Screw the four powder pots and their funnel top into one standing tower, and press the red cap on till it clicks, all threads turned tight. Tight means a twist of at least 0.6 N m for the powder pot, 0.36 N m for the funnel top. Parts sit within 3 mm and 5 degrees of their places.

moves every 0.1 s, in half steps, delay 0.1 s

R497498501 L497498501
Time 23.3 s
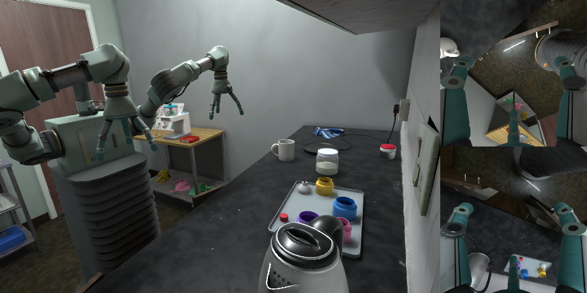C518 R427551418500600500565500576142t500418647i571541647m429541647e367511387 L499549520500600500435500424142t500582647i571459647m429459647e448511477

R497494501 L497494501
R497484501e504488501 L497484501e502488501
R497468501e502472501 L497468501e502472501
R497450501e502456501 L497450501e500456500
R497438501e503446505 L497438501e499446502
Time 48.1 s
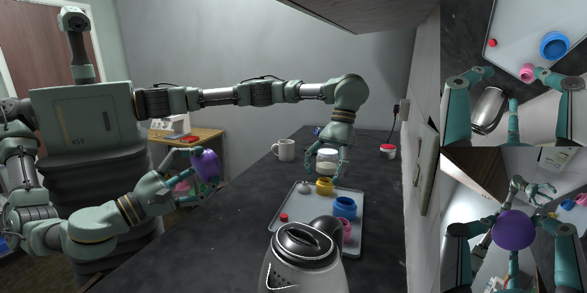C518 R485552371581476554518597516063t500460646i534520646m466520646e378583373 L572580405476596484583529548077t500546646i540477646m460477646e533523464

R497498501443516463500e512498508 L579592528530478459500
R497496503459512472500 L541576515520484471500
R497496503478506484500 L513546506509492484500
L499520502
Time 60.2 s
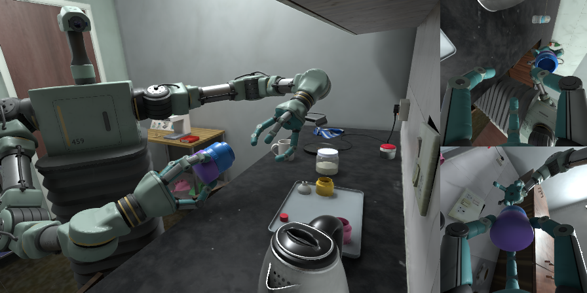C518 R485552372581474553455415527063t500459646i530520645m462516646e375582370 L529554403435561455498439420072t500544647i539478647m462478647e529521488

R497496501394532432500 L616560596582432493500
R497496501394532430500 L616560596577428489500
R497496503394532430500 L614560595572422485500
R497498503396532431500 L614562595569418482500
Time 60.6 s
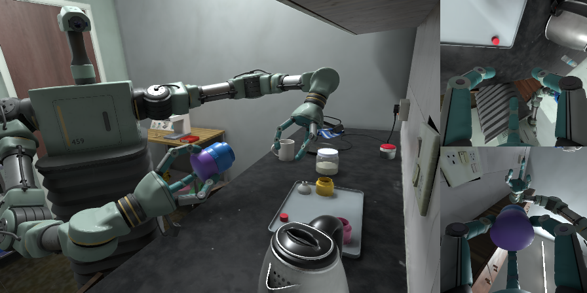C518 R485552372580475554441474576063t500459646i532519646m464517646e376582371 L551565420453582468534483407072t500544647i538478647m462478647e528519490

R497498503396532431500e515504513 L615564594564416478500e504512489
R497498503396532431500 L614568591556412476500
R497496501394532430500i465474479m542476475 L609576587549412472500
R499496502396532431500 L600590582544410468500
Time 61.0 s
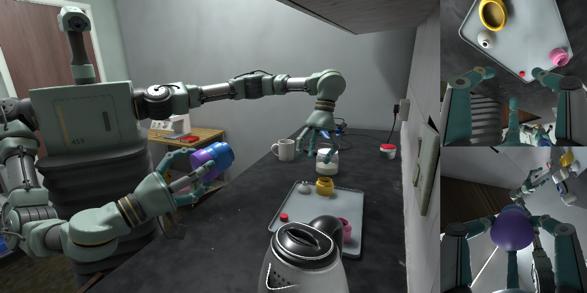C518 R485552372580475554462548579063t500459646i533519646m464518646e377583373 L572577436477596483576507436072t500544647i538478647m462478647e529519489

R497496501407528437500 L580594565536420467500
R497498501426522449500 L549586539526438473500
R497498501450514467500 L520564517514462481500
R497496503474508483500 L503534505
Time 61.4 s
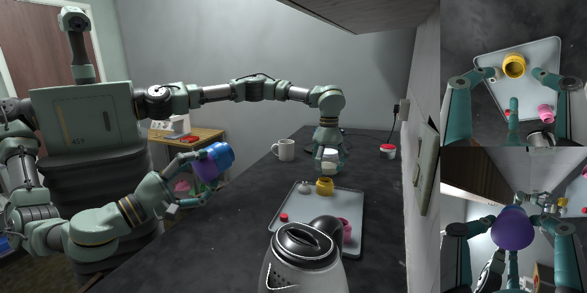C518 R486552372580475554500591542063t500459646i534518646m466518646e378583374 L586595447499600499598501479072t500544647i538478647m462478647e529521488

L497510501501494496500
R495496503
L496496501
hold
L497504501
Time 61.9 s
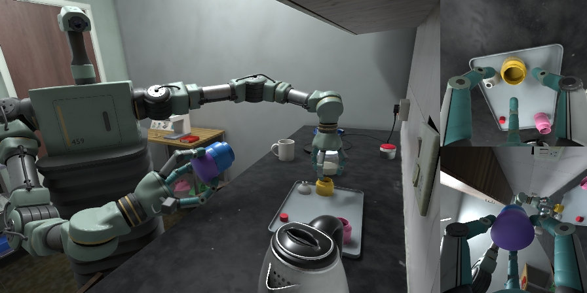C518 R485552372580476554503593538063t500459646i534518646m466518646e378583374 L587596448501600499598499482072t500544647i538478647m462478647e529522488

L497514501
L497534501
Ri464476480m540475476 L498556499502500501500
L497566501
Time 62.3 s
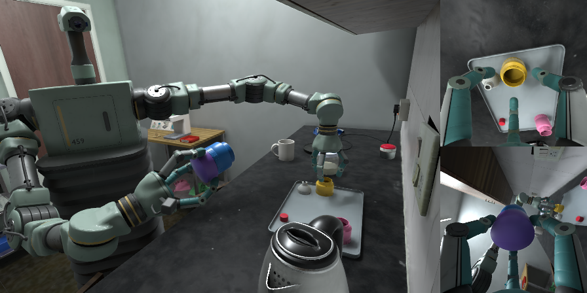C518 R485552372580476554503593538063t500459646i534518646m466518646e378583374 L587599448501600499598499482072t500544647i538478647m462478647e529522487

L497556501
L497536501t500495500i495502500m505502500
L497516503
L496504501500498500500t500495500i495502500m505502500
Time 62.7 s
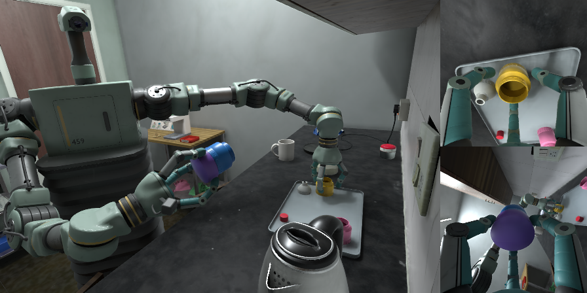C518 R486552372580476554503593538063t500459646i534518646m466518646e378583374 L587610447500600500598500482070t500543647i538478647m462479647e530526484

L496496501500496500500t500495500i495503500m505503500
Lt500495500i495503500m505503500
L497496501499496497500t500495500i495503500m505503500
L497486501t500499500i499501500m502501500
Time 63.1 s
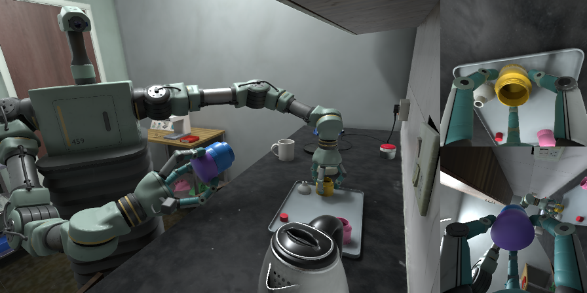C518 R485552372580476554503593538063t500459646i534518646m466518646e378583374 L587611447500600500599500484057t500536647i532481647m468482647e531526483

R497496503497502497500 L497464503t500487496i484510494m517510494
R497496503492502493500 L494428500498492506500t500474489i468519483m532519483
R497498501487504489500 L489386496493480515500t500464482i457524471m543525471
R497496501483504488500 L472362483485466527500i458523473m542524472
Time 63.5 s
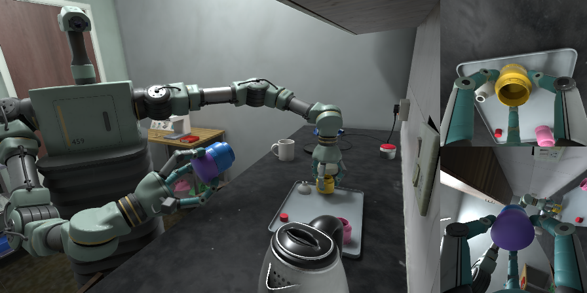C518 R486552372580475554505594535063t500459646i534518646m466518646e378583374 L587603447499600499599501487052t500534646i530483646m470483647e530523486

R497498501479506487500 L447360462481452540500
R497496501479506487500 L422376443480444548500t500467484i459524473
R497498501479506487500 L402396427484440556500
R498496499480506485500 L390412417487442559500
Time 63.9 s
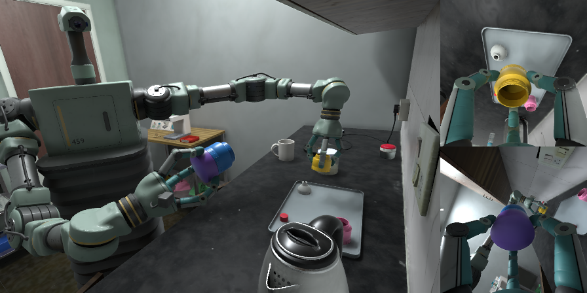C518 R486552372580476554512596525063t500459646i534518646m466518646e379583374 L579582441481597488597520510052t500532645i530482646m470483646e530521486

R497496501480506485500 L383422412491444562500
R497496501480506485500 L379426411494446563500
R497496501479506487500 L379428413500448567500
R496496501479506487500 L379430411503452570500
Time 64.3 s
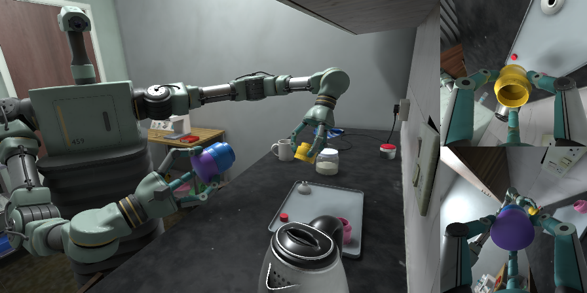C518 R486552371580475555522597512063t500459646i534518646m466518646e379583374 L559568425455584470575554539052t500532645i530482646m470483646e530521487

R496496501479506487500 L379432411506454573500
R497498501480506485500 L378432408508458574500
R497498501480506485500i464476481m540474476 L378432408512462575500
R497496501483506488500 L376438408513468578500
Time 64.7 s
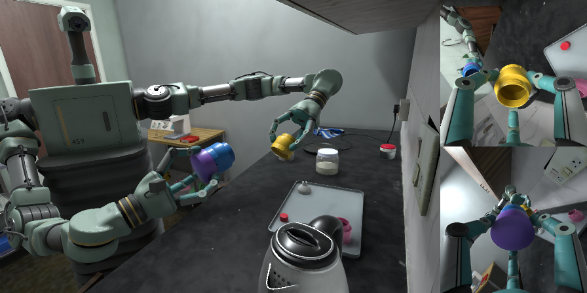C518 R486552371580476555530595498063t500459646i534518646m466518646e379583374 L538555409434561457532575557052t500532645i530482646m470483646e529520487

R497496501486504491500 L374450407517472579500
R497496501492504493500 L384470417515478570500
R497498501495502496500 L406490434510486547500
L436504458505492525500
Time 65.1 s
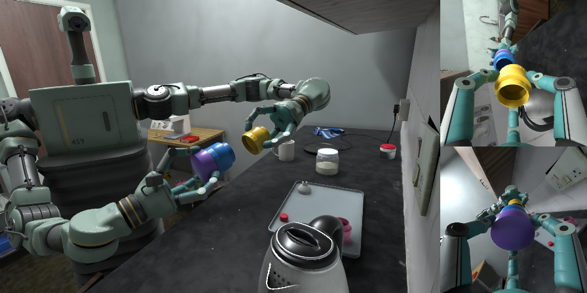C518 R486552371580476555536593489063t500459646i534518646m466518646e379583374 L517545393421532448487574566052t500532645i530482646m470483646e530522486

R497496503 L464506480
L485502495501498504500
L496500501
hold
